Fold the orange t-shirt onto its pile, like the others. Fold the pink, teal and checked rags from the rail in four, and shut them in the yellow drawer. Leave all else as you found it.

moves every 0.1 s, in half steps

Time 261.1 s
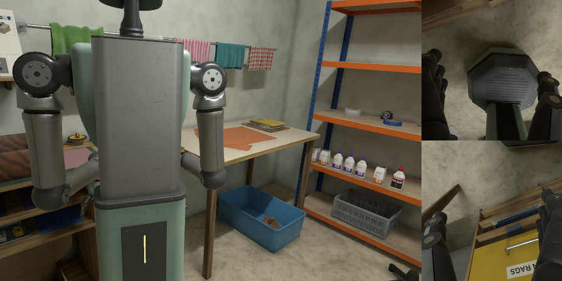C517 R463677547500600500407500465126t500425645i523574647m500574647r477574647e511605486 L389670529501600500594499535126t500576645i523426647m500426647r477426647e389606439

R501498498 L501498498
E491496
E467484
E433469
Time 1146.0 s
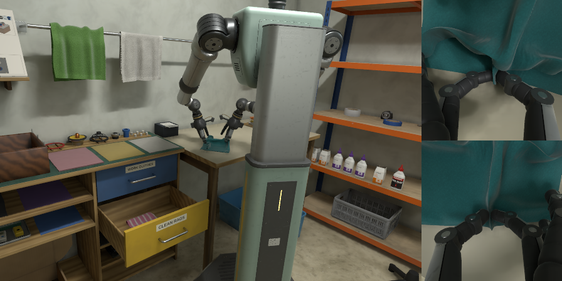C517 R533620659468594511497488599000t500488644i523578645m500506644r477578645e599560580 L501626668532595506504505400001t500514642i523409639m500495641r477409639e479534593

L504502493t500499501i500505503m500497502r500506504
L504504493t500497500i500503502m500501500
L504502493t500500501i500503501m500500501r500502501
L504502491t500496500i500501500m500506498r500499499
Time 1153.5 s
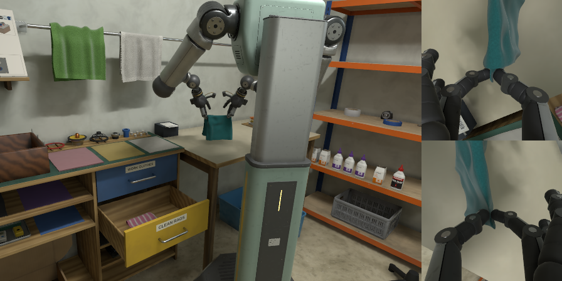C517 R533583657465586537497459591000t500488644i523578645m500506644r477578645e611553573 L500584656533586539503541409001t500511644i523422645m500492645r477422645e454534558

hold
hold
hold
hold
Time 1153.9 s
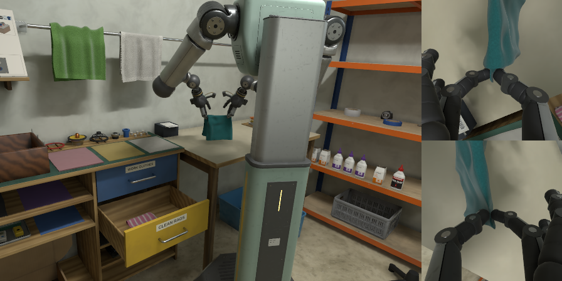C517 R533583657465586537497459591000t500488644i523578645m500506644r477578645e611553573 L500584656533586539503541409001t500511644i523422645m500492645r477422645e454534558

hold
hold
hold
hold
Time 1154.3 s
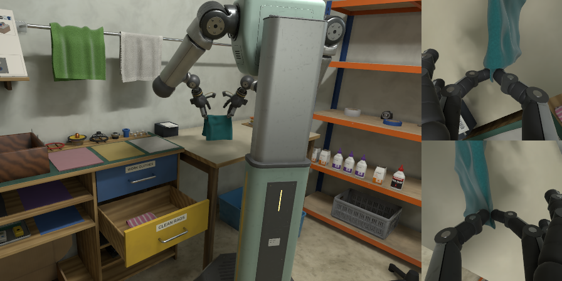C517 R533583657465586537497459591000t500488644i523578645m500506644r477578645e611553573 L500584656533586539503541409001t500511644i523422645m500492645r477422645e454534558

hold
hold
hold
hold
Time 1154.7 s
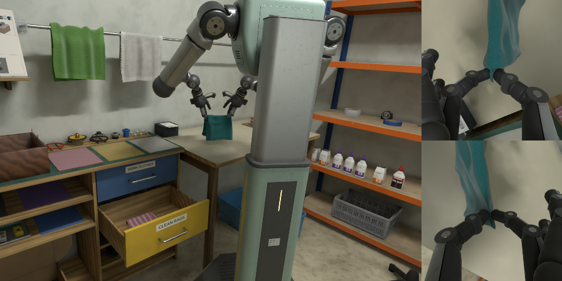C517 R533583657465586537497459591000t500488644i523578645m500506644r477578645e611553573 L500584656533586539503541409001t500511644i523422645m500492645r477422645e454534558

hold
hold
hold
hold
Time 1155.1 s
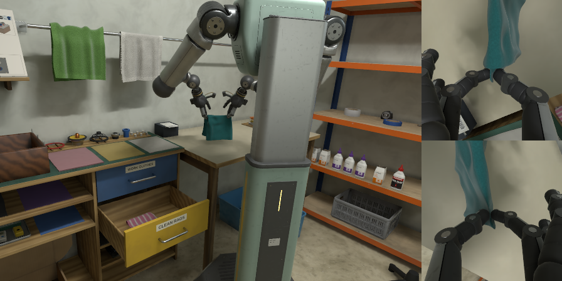C517 R533583657465586537497459591000t500488644i523578645m500506644r477578645e611553573 L500584656533586539503541409001t500511644i523422645m500492645r477422645e454534558

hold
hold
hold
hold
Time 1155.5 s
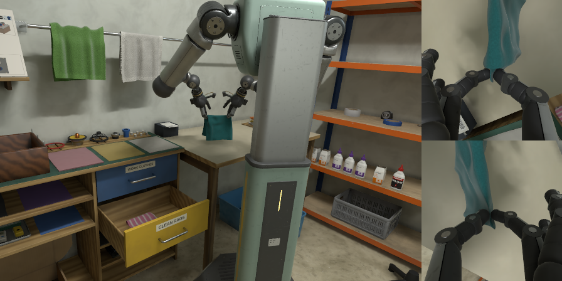C517 R533583657465586537497459591000t500488644i523578645m500506644r477578645e611553573 L500584656533586539503541409001t500511644i523422645m500492645r477422645e454534558

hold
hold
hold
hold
R507498495 L507498495502500500500
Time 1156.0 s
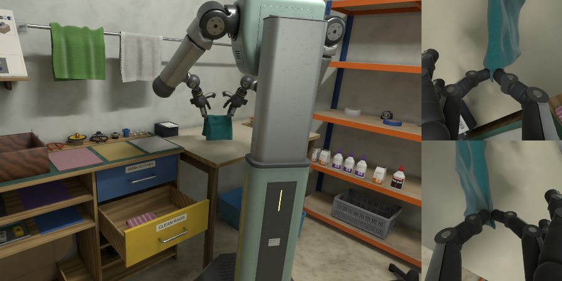C517 R533583657465586537497459591000t500488644i523578645m500506644r477578645e611553573 L500584656533586539503541409001t500511644i523422645m500492645r477422645e454534558

R514496491502498500500 L512498490
R519496488 L519496486502498500500
R521496486504498501500 L522494484504498501500
R523498486504498501500 L524496483504498501500
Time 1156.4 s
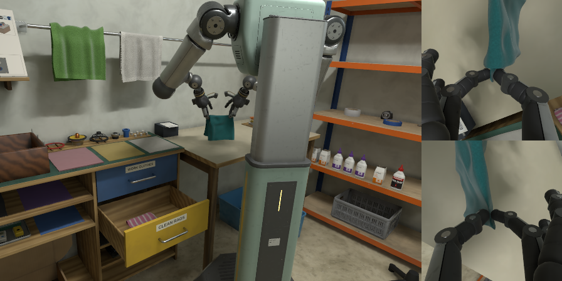C517 R536582655465585538496458591000t500488644i523578645m500506644r477578645e613554570 L504583654533585541504542410001t500511644i523422645m500492645r477422645e454536555

R526498485504498501500 L524496483504498501500
R523496486 L524496483
R521498486502498500500 L524498483502498500500
R521498486504498501500 L524496484504498499500
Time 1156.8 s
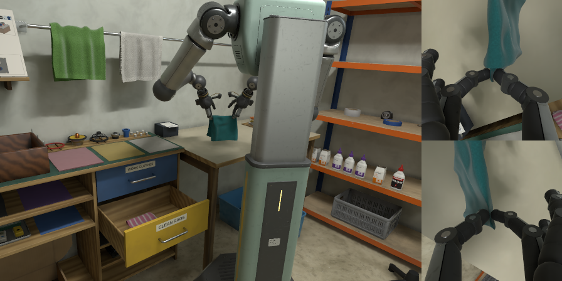C517 R540582653464585539495456590000t500488644i523578645m500506644r477578645e616555565 L508583650532584543505544410001t500511644i523422645m500492645r477422645e455538552

R524498484504498501500 L522498482504498499500
R524496484 L524496483504498501500
R524496484502498498500 L524496483504498501500
R523498486504496499500 L522496484
